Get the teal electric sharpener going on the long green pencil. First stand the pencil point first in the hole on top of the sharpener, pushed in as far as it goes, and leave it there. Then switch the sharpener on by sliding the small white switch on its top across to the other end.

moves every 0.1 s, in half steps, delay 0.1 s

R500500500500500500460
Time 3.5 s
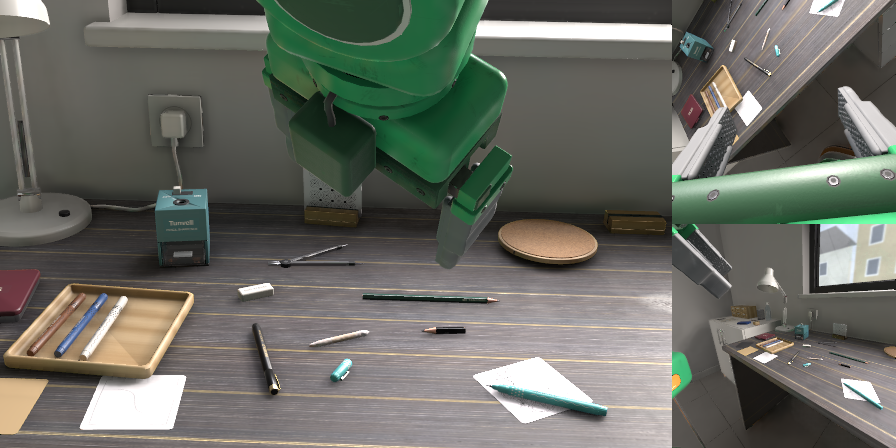C524 R508543354505573568578540451094e463444286

R496496508499500498460
R490490523499498496460
R485490539496490488460
R484494555490484477472
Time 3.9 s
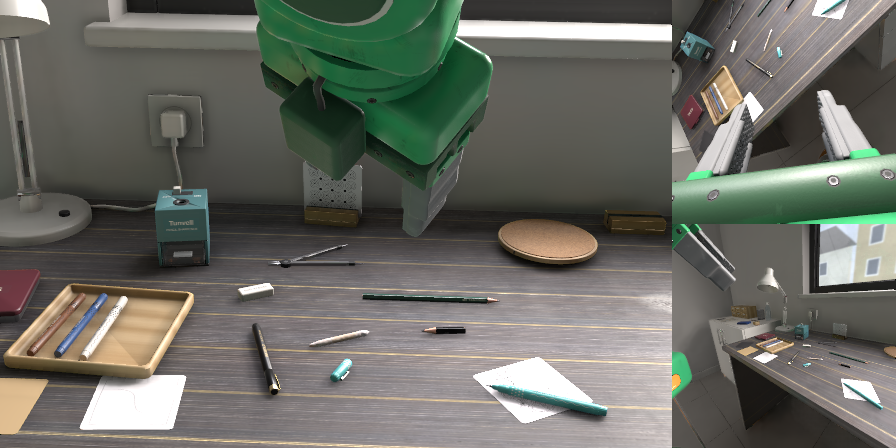C524 R507541357506574567579537452052e461443288

R486500561487478470500
R492504559485476466500
R495508559483474465500
R500514563483472465500
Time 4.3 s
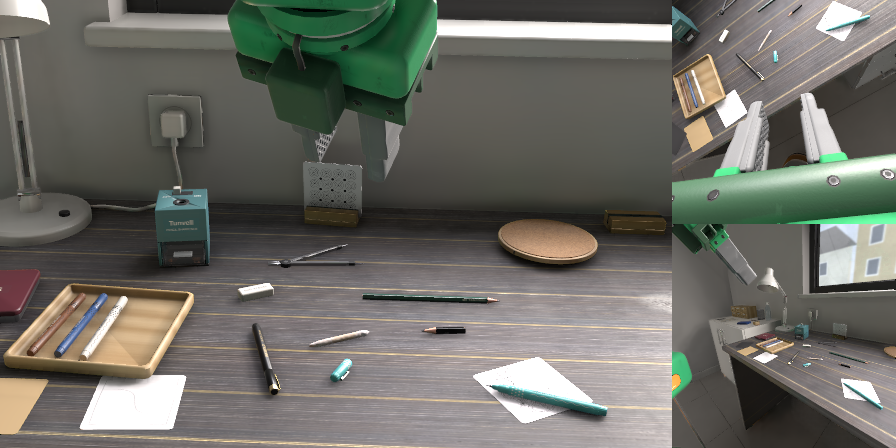C524 R504542370512579560592513464032e458442297

R501516564482472466500
R503520570481472465500
R504524575479470466500
R508532580476468465500
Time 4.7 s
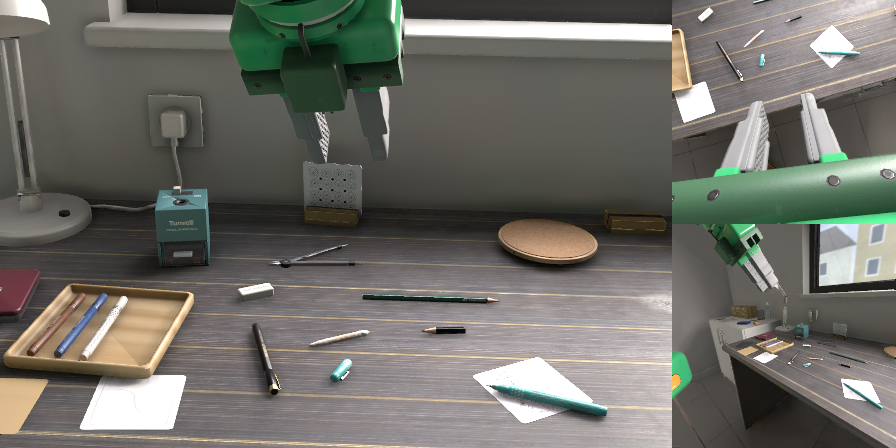C524 R505546385520583552598485486032e456442314

R510538583475466467500
R510540586473464468500
R511542587473464468500
R513546586473464471500
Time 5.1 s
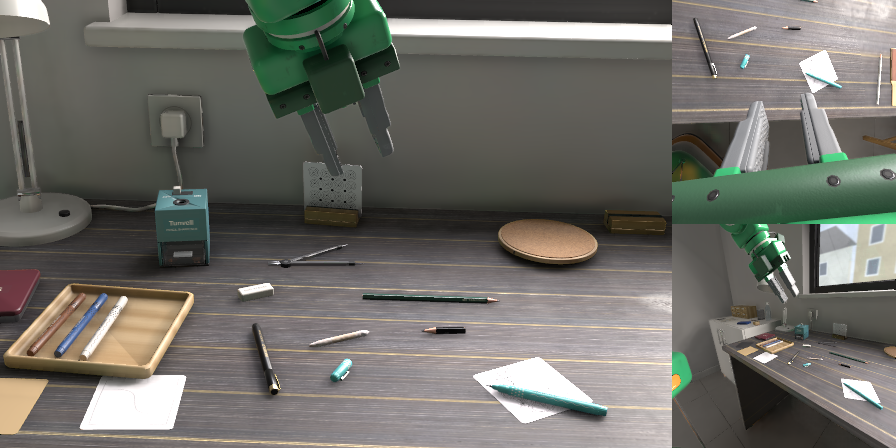C524 R507554403529587541591462517032e452447340

R515552586469464473500
R517554588469464473500
R517556585468462474500
R520556583467462477500
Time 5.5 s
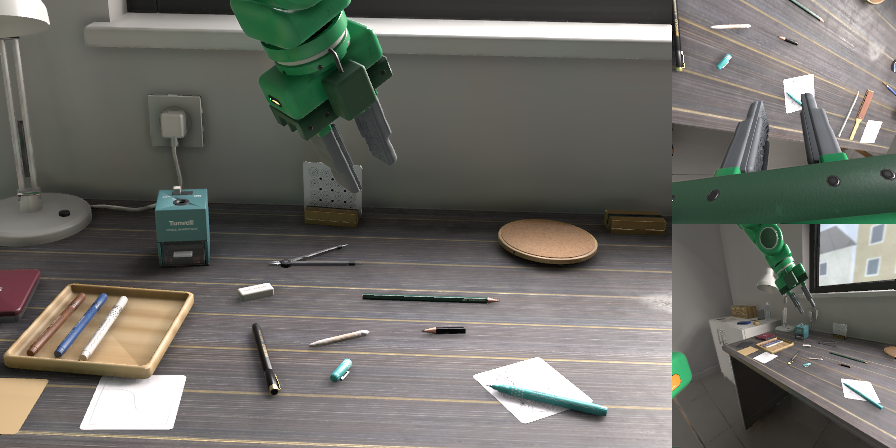C524 R511565422537588529573453550032e446459367

R520558580466464478500
R520562575464464479500
R518562574465462481500
R521560567466464485500
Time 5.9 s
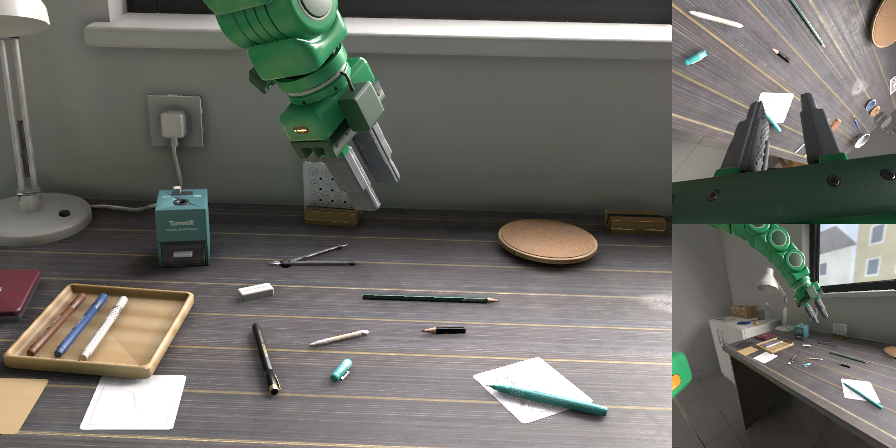C524 R515578439545588517548461579032e443477388

R519556558468468487500
R519552551472470489500
R516546541474474492500
R514542535475478494500
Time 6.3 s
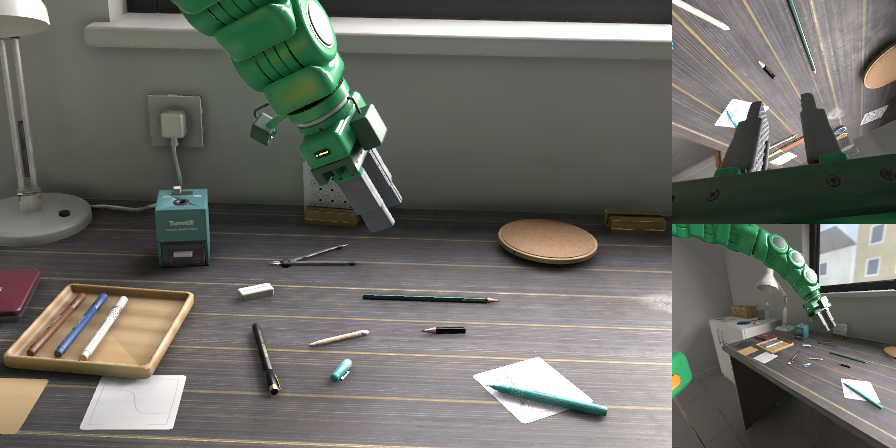C524 R519589452550586507524478595032e449495398

R514538535478480494500e550544530
R517544535482482496500e546540538
R517548532483486498500e543542540
R517546535485488496500e537544539
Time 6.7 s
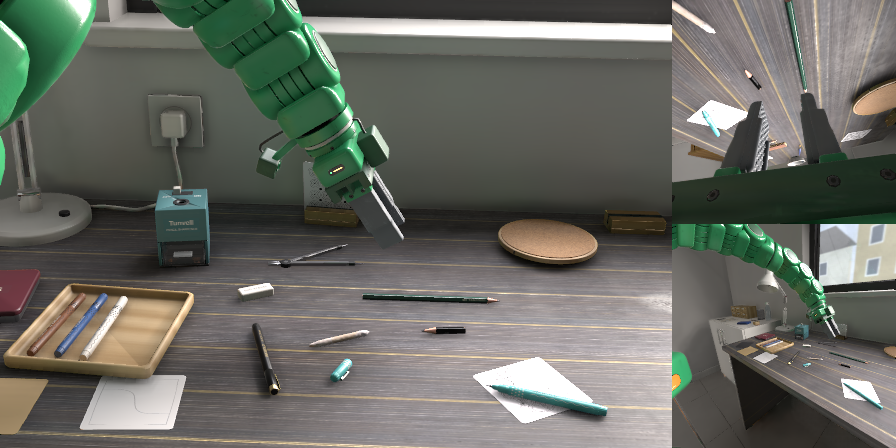C524 R522599459553585500510494599032e460505405

R517552535490490497500e532548539
R516562528e532556529
R515556519e528552517
R512544509
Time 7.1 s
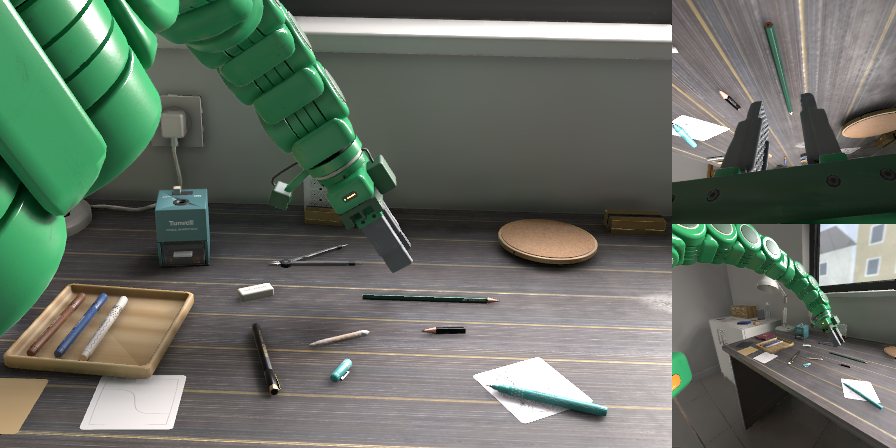C524 R525611466554584497504501600032e468516413

R506522505
hold
hold
hold
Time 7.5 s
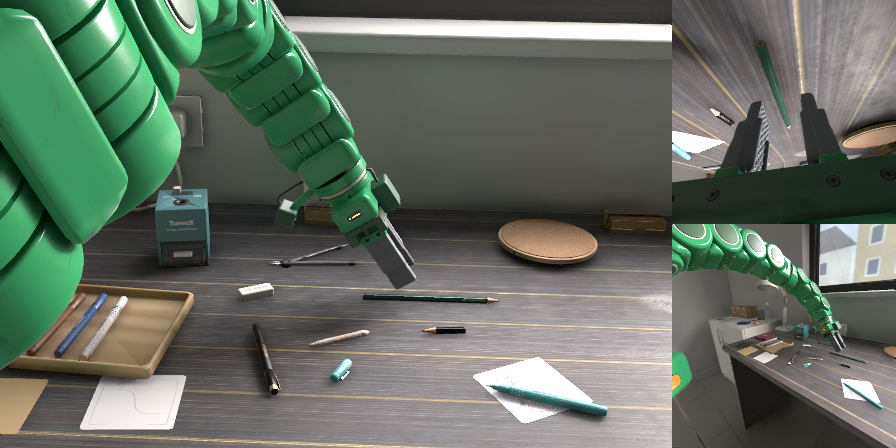C524 R526616467554584498504500600032e471522414

R500502497
R502506496
R504508495
R505508494
R505508494500502500500
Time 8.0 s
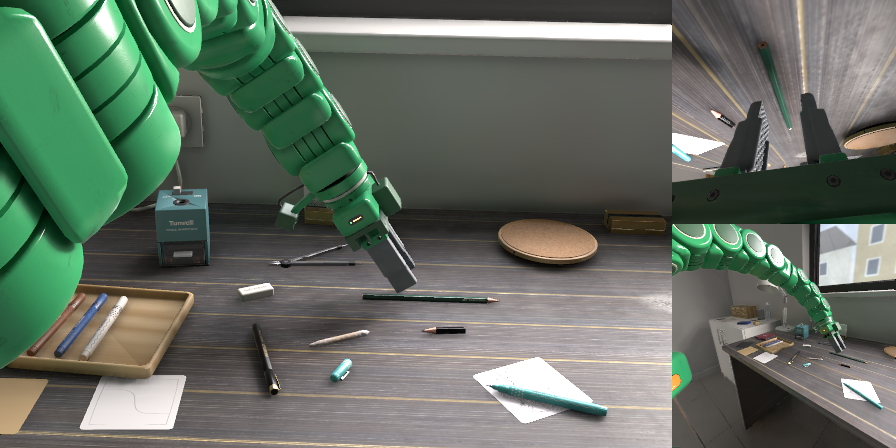C524 R527617466554584498504500600032e471522414

R505510496
R502510499
R500510500
R500510500
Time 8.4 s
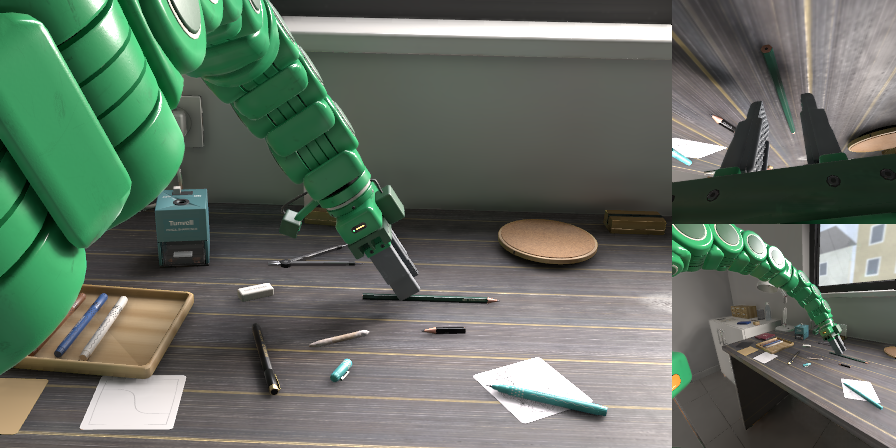C524 R528619466554584497505500600032e472523414

R500512500
R500510500
R500510500
R500510500
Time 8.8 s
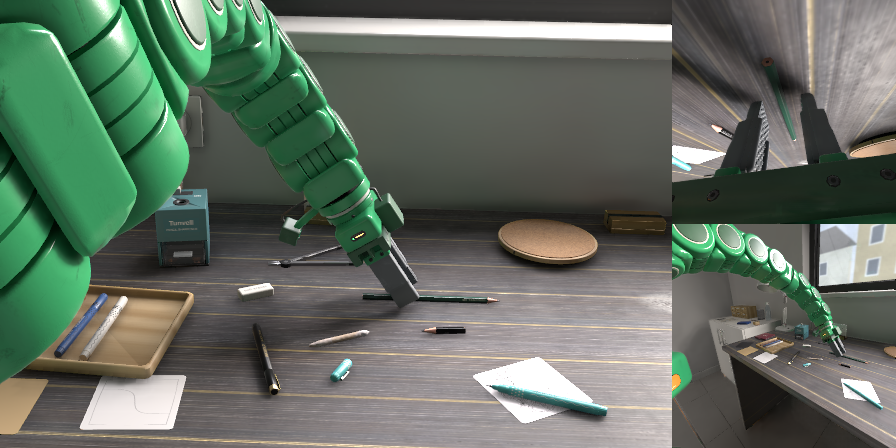C524 R527622466554584497505500600032e473525414

R500500500
hold
hold
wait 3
R502500499500500500468
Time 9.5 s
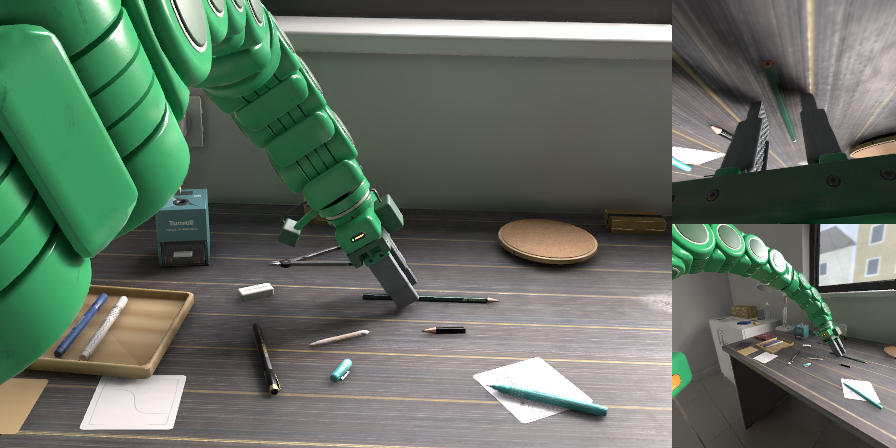C524 R527622466554584497505500600032e473526415

R502498499
hold
hold
hold
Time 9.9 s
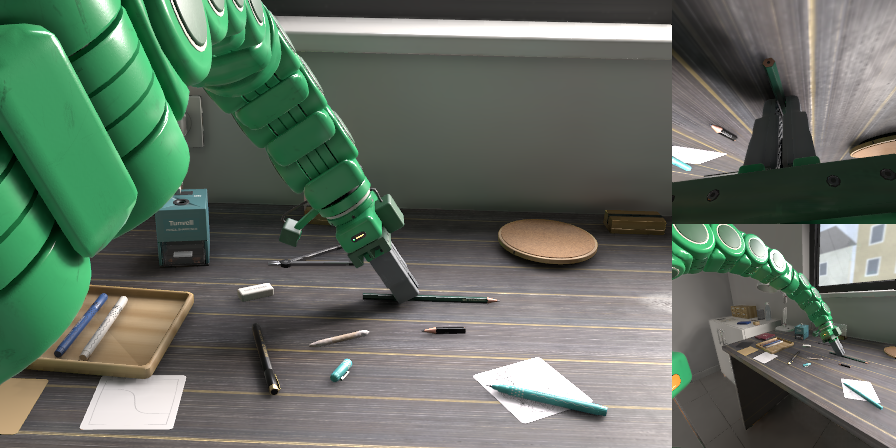C524 R528622465554584497505500600007e473525415

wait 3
R498482501
R496462501
R491442502503502508500
R486428505506506518500
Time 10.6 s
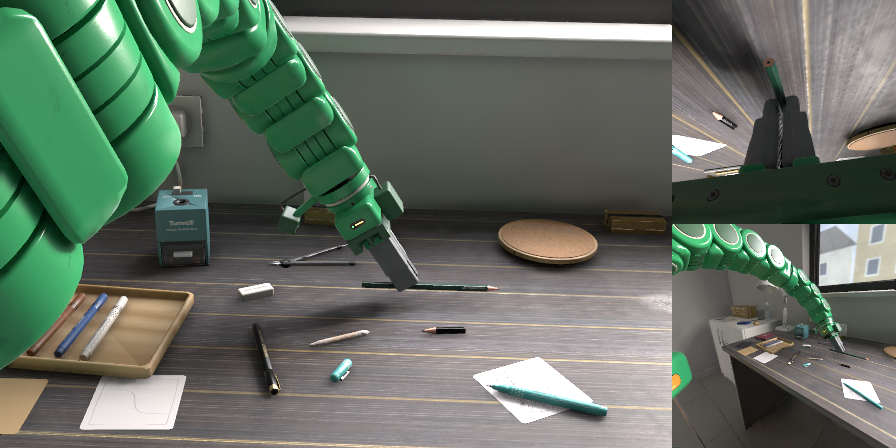C524 R527616466553584498505500600007e472522414

R477424510513512530500
R468426514517516542500
R463432518519518548500
R460432520521518547500
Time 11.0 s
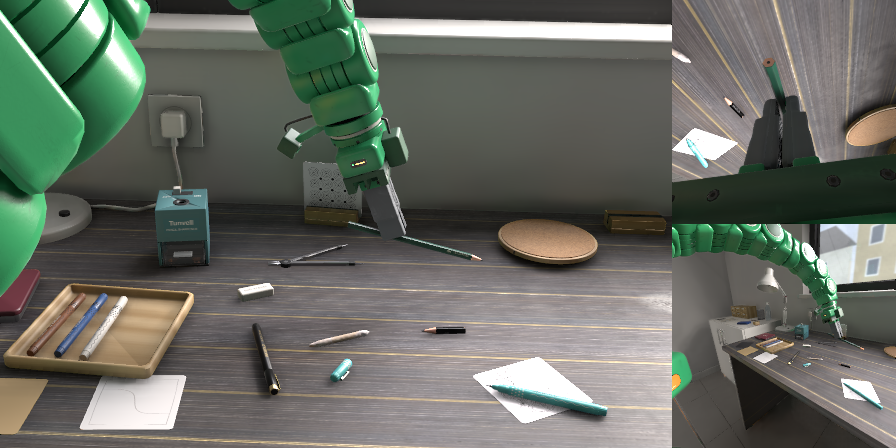C524 R522600468531595503516491598007e475505411

R457434523521518547500
R454438525520518550500
R452442526520518550500
R451446528522518549500
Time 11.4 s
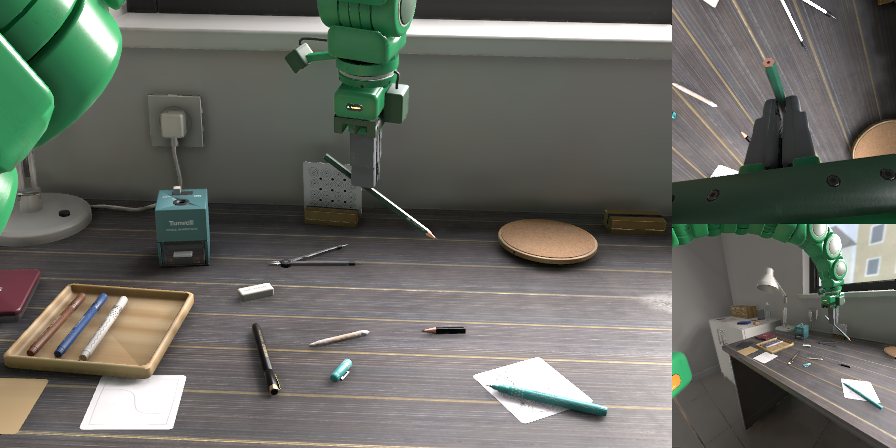C524 R512585474498598517534485593007e485492406

R451450528521518547500
R451452528519518548500
R452454529520516550500
R455458529522518549500
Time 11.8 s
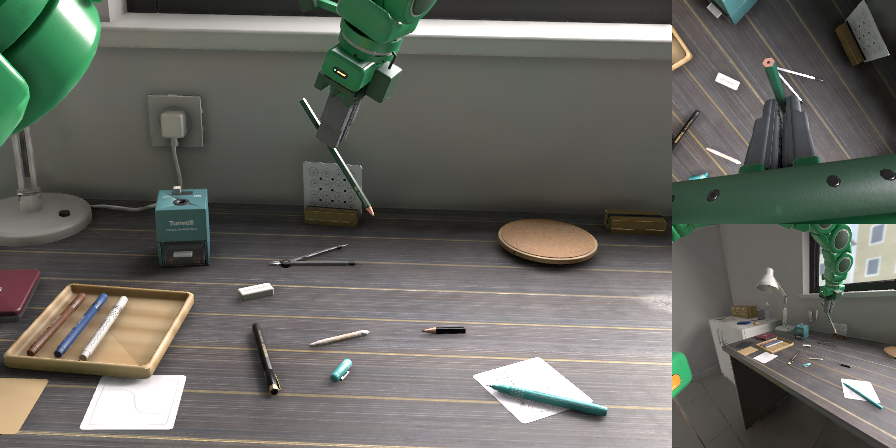C524 R501574480468588534552486584007e493487401

R456464528521518547500
R458468527519516545500
R461476525519514541500
R467480523517512535500
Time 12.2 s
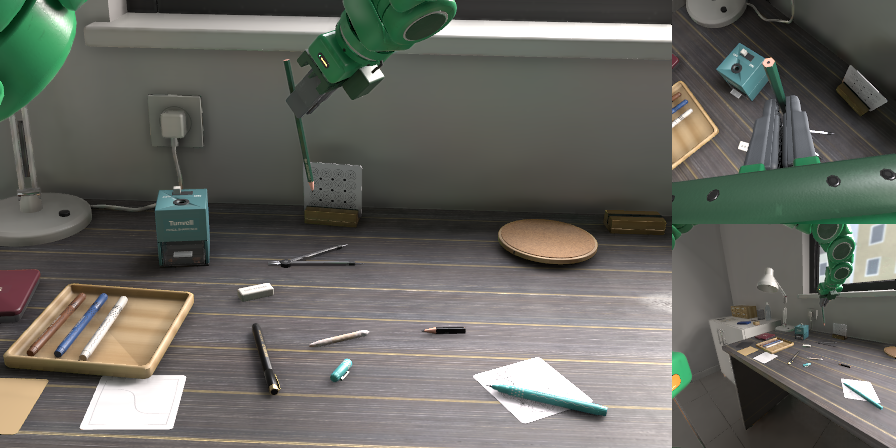C524 R492567486447566552566494575007e500489397

R471490517510508523500
R475498514504504512500
R486500508
R495500504
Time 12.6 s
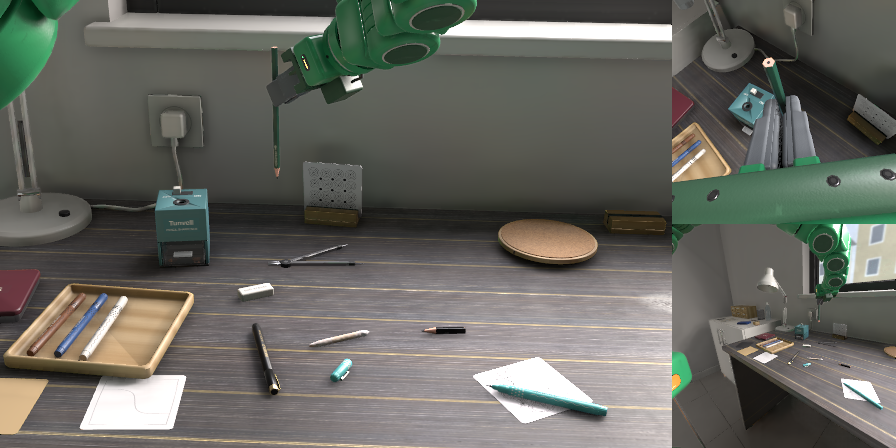C524 R486565490440554560571500571007e502493396

hold
hold
R487500500
R471500502
R456500501
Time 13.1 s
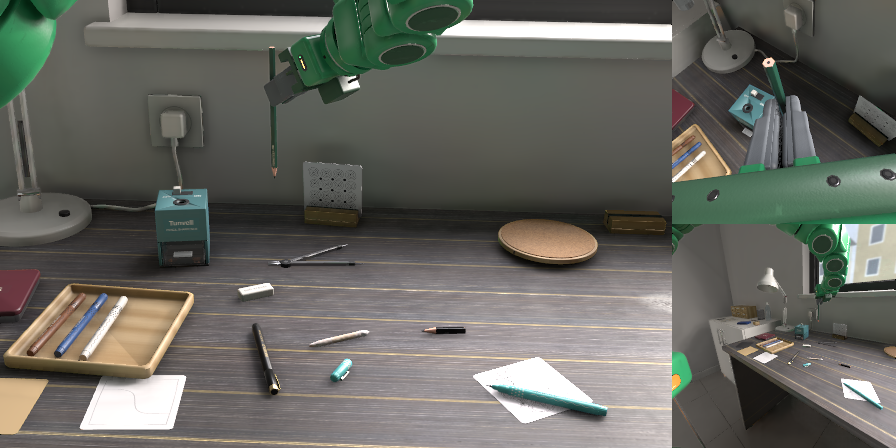C524 R484566490440554559571500571007e501493397

R446500501
R431500502500502500500
R421504502
R422506504500500500500
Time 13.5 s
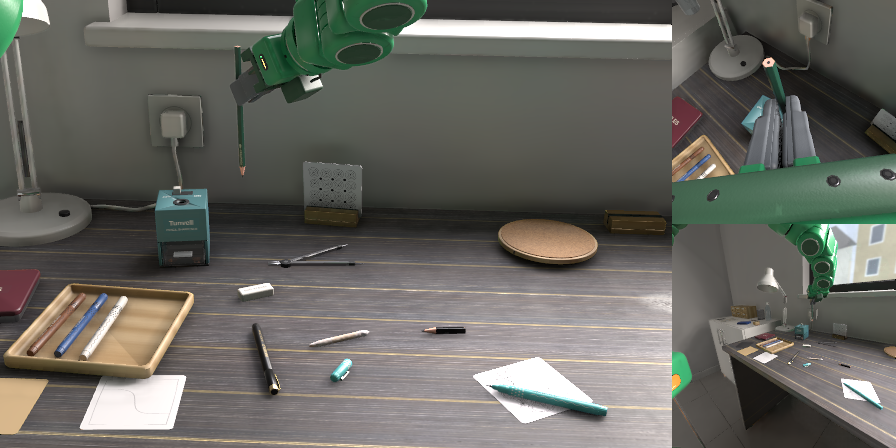C524 R472566491441554560571499571007e493490397

R426510501
R440518500
R458526501
R478526501
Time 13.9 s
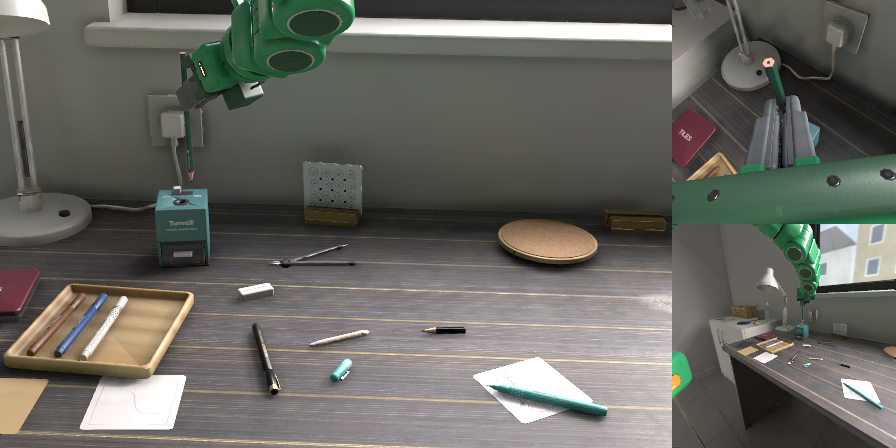C524 R456568491441554560571499571007e483489399

R493520500
R500510500
hold
R499500498
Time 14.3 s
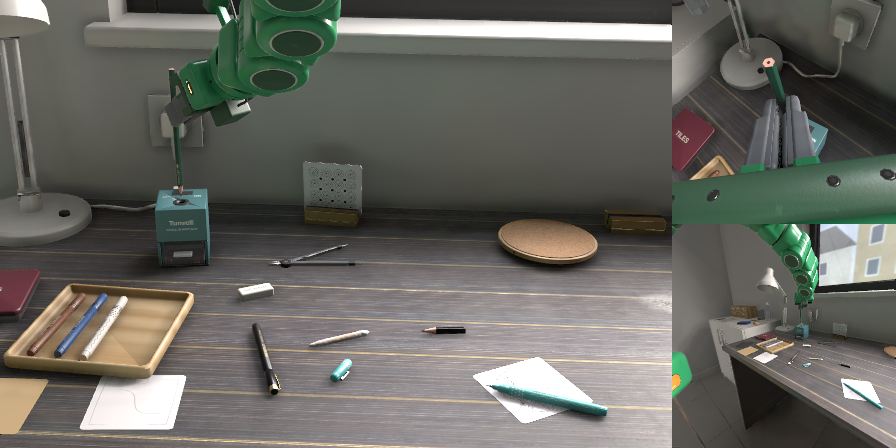C524 R454573492441554560571499571007e482492401

hold
hold
R499500496
R501502492
R501506494
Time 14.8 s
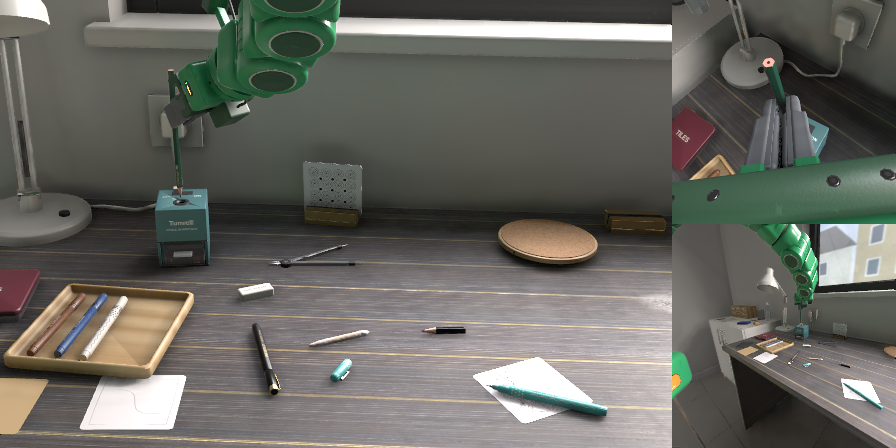C524 R454573491441554560571499571007e482491400

R500510497
R499512498
R499510498
R500510500
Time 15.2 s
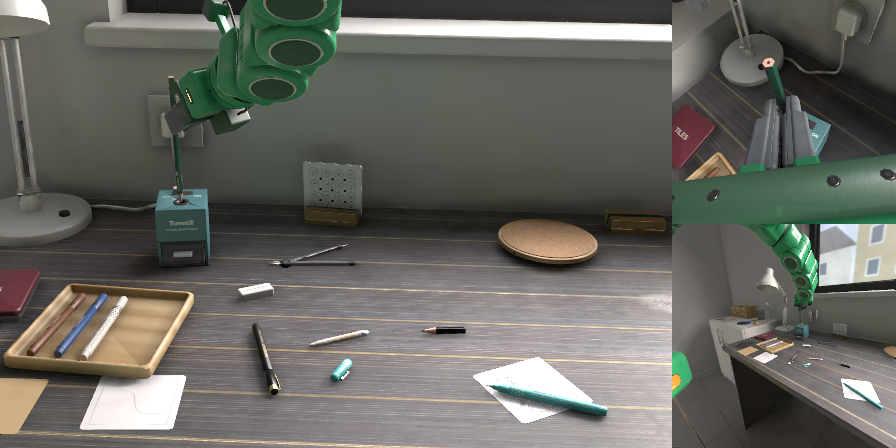C524 R454575490441554560571499571007e483492400

R500510500
R500510500
R500512500
R500514500
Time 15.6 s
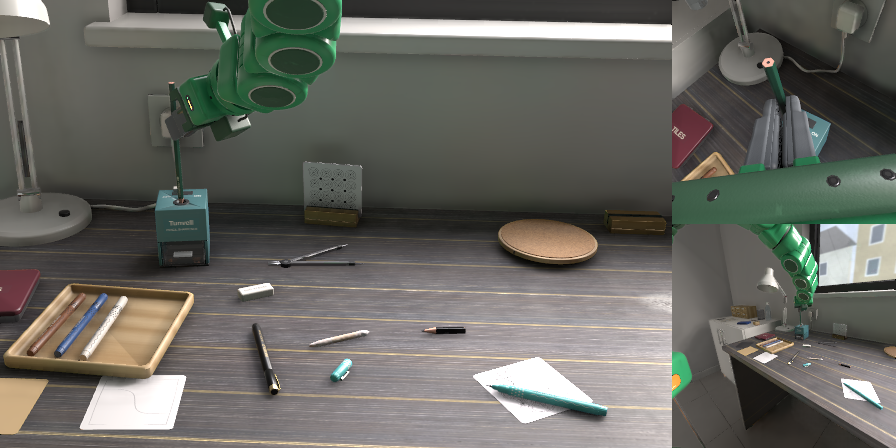C524 R454577490441554560571499571007e483494401

R500514500
R499514498
R500514497
R500516500
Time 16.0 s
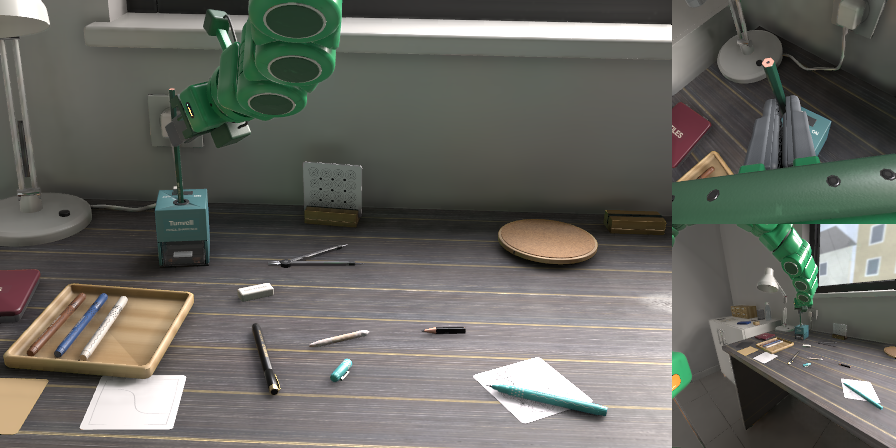C524 R454579490441554560571499571007e483495401

R500516500
R500516500
R502516499
hold
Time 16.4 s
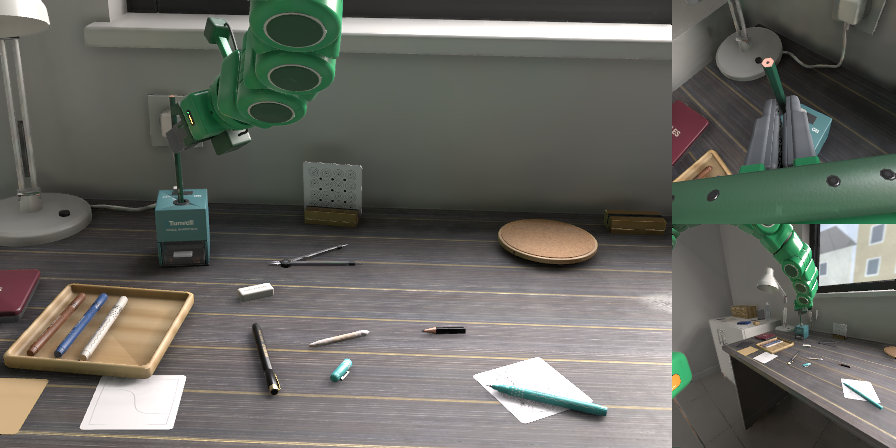C524 R454581490441554560571499571007e484497402

R500508500
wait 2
R500508500
R500512500
hold
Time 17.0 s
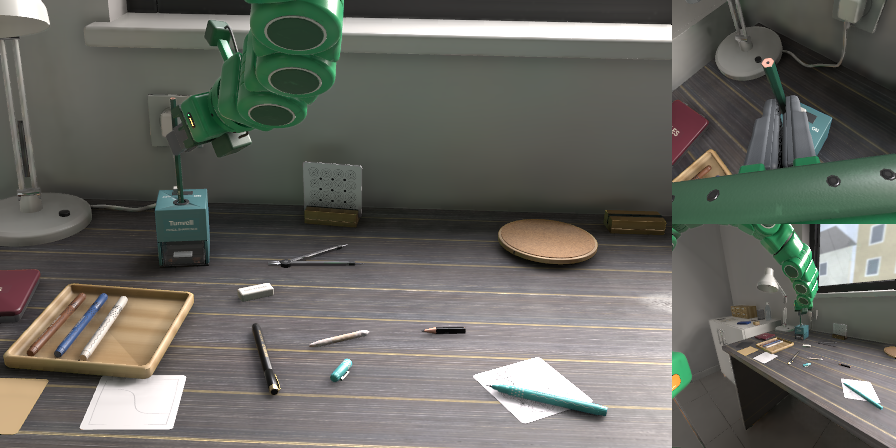C524 R454582490441553560571499571007e484498402

hold
hold
R500510500499500498540
R500508500499500498540
R499506498496500498540
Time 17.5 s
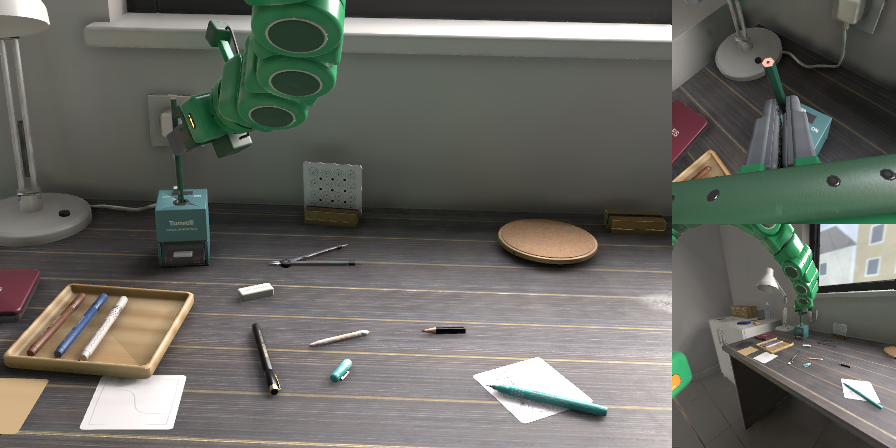C524 R454582490440553561571499571007e485498402

R500500500497500500534
R500500500
hold
hold
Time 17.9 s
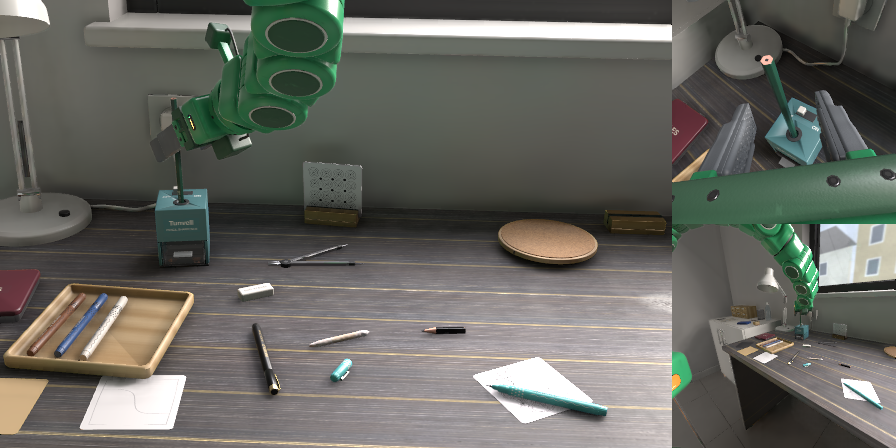C524 R454583490440554560571500571056e484498402

hold
R491504504497498500500
R480510510494496502500
R470516513488492507500
R467518513480486510500
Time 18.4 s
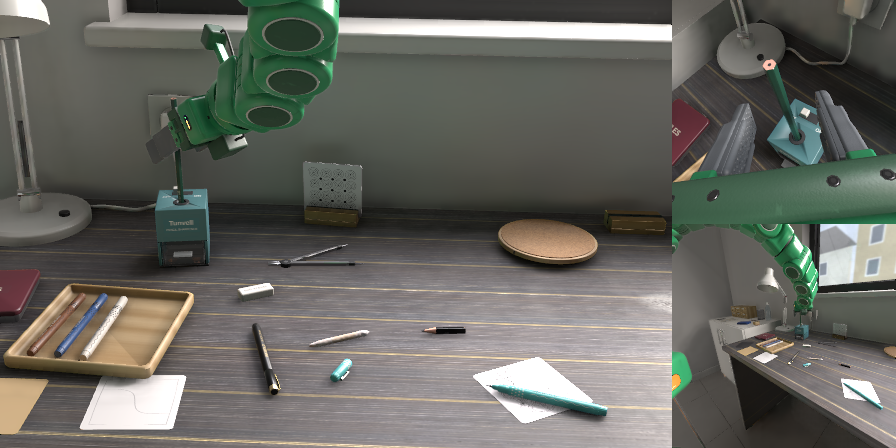C524 R451584491439555557570502572056e482499404

R467518510478484511500
R469524506477484513500
R476526505478484511500
R484526502483488508500
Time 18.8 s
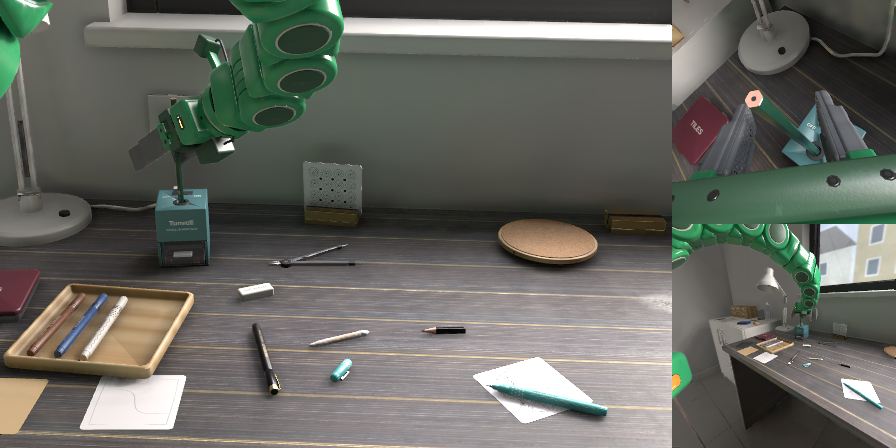C524 R444589494429557541560519577056e480506414

R490526500491494504500
R500518503
R501510502501500502500
hold
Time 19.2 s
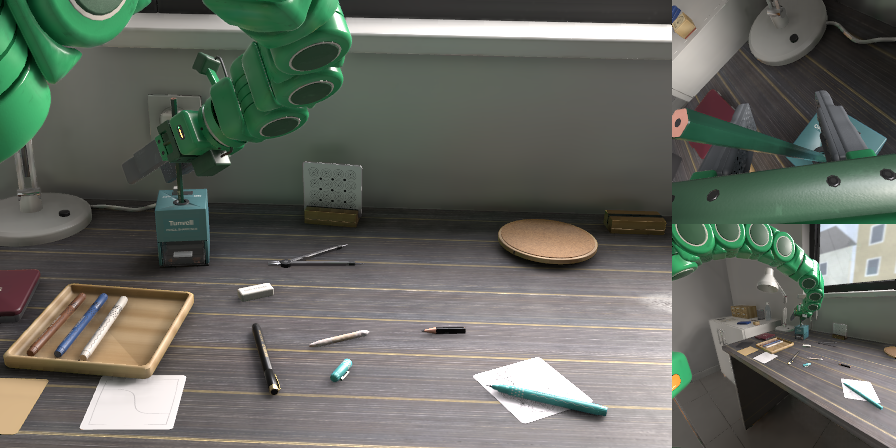C524 R442594494425558532555528579056e481514419

hold
hold
R500502500
R501506502
R501508502
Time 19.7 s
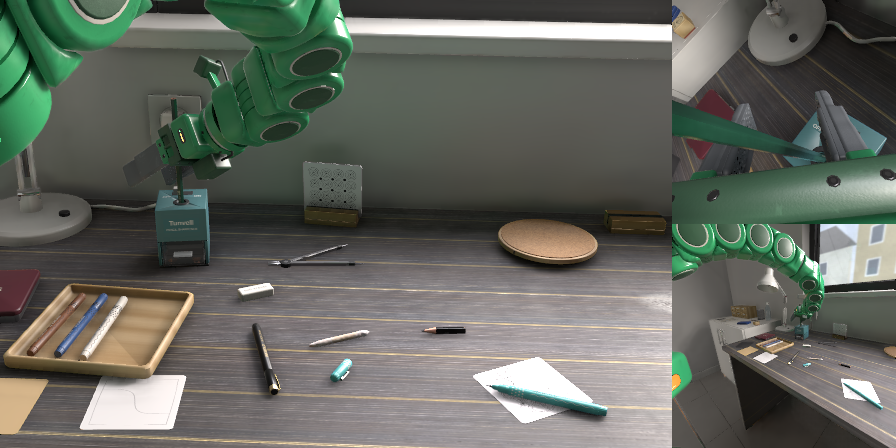C524 R442595494425557532555528579056e481515419

R501506502
R503504500
R506502501
R508502501
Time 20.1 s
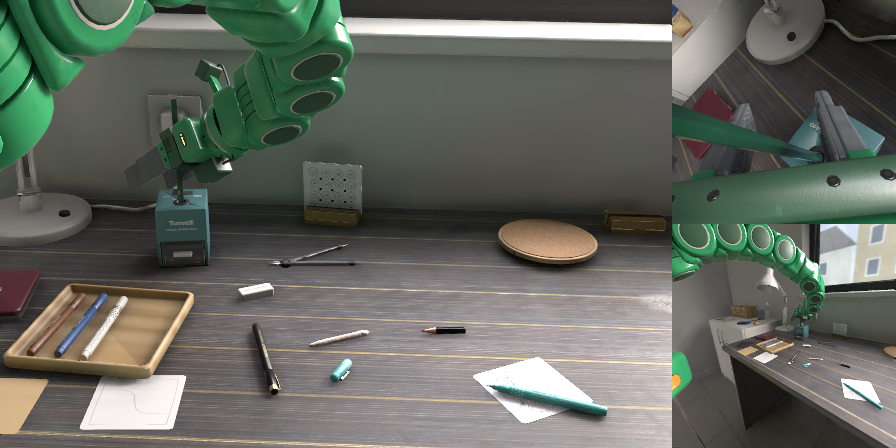C524 R443596495425557532555528579056e482516419

R510502500
R511502502
R511502502
R510502500
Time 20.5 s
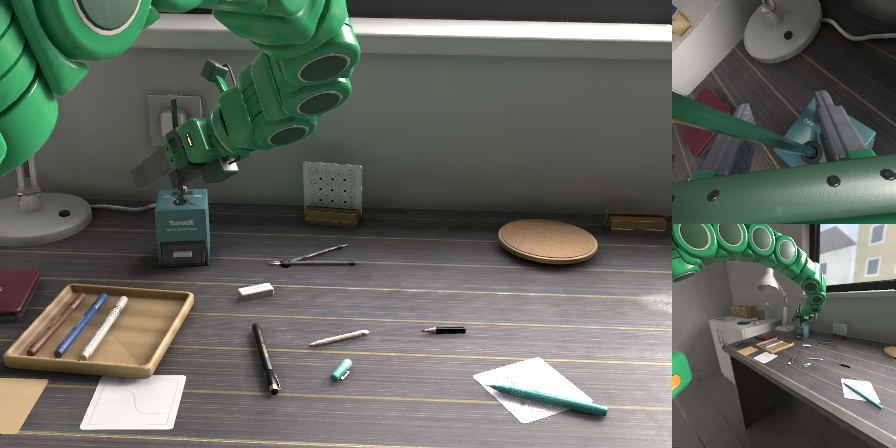C524 R445596495425557532555528579056e483516419

R510502500
hold
hold
hold
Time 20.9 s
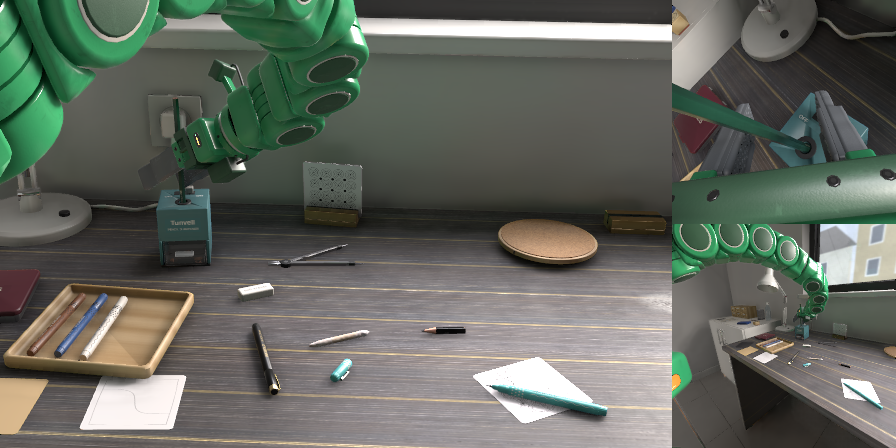C524 R447596495425557533555527579056e484517419

R505490496
R510476493
R525464486
R540462480500500500538
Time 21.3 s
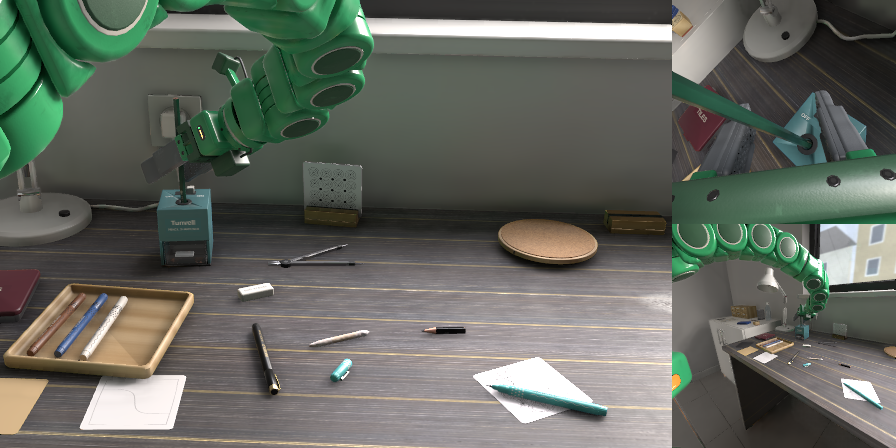C524 R449593494425557533555528579056e485515418

R553462474
R559464475
R557466476
R549470478
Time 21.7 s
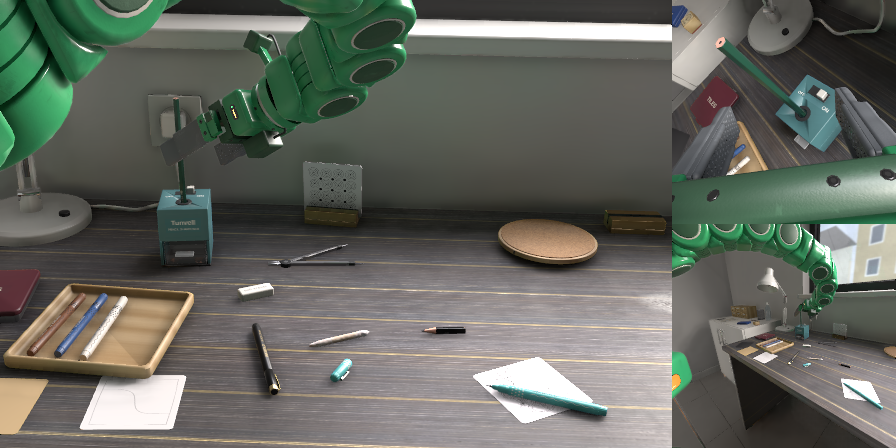C524 R460585489425557533555527579094e492509413

R535476483
R523484490
R512492496
hold
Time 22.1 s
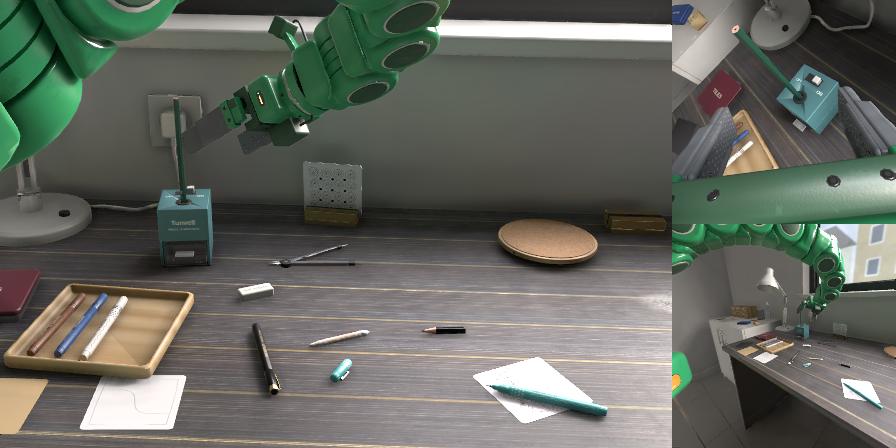C524 R467580486425557533555528579094e497506409

hold
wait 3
R498498501
hold
hold
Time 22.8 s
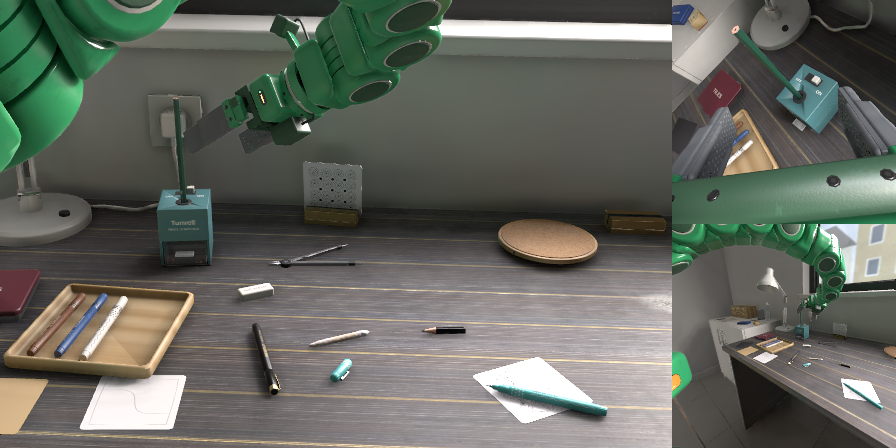C524 R467580486425557533555528579094e498506409

hold
hold
hold
hold
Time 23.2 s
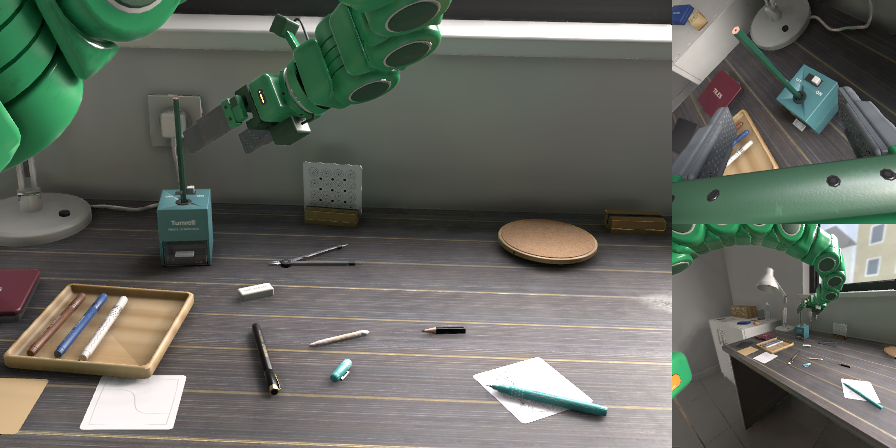C524 R467580486425557533555528579094e498506409

hold
hold
hold
hold
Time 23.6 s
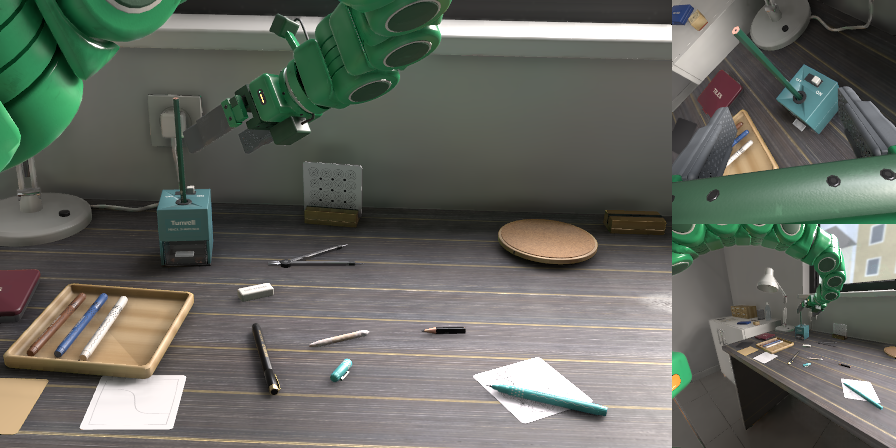C524 R467580486425557533555528579094e498506409

done
